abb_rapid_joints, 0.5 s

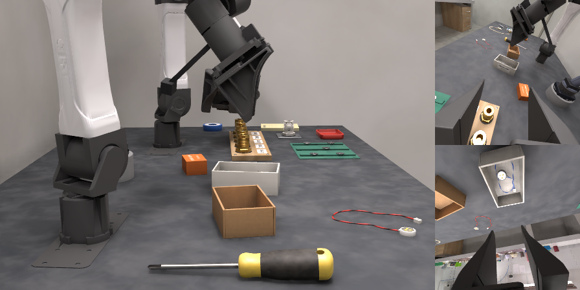R joints 59 -5 109 58 122 58, 264 -74 134, 59 -5 -81, 7 100 -1, 45. L joints -28 0 144 86 23 43, 233 201 158, 17 -95 -25, -97 -20 10, 75. Camera 296 -958 258, -9 98 -20, 100 9 -1
T_ROB_R: MoveAbsJ [58.9,-5.2,109.0,58.3,121.8,57.6], vmax, fine, tool0;
T_ROB_R: g_MoveTo 45.0;
T_ROB_L: MoveAbsJ [-28.2,0.3,144.0,86.1,23.2,43.4], vmax, fine, tool0;
T_ROB_L: g_MoveTo 75.0;

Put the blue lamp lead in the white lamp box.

T_ROB_R: MoveAbsJ [59.0,-5.9,108.2,60.0,121.8,57.7], vmax, fine, tool0;
T_ROB_R: g_MoveTo 44.9;
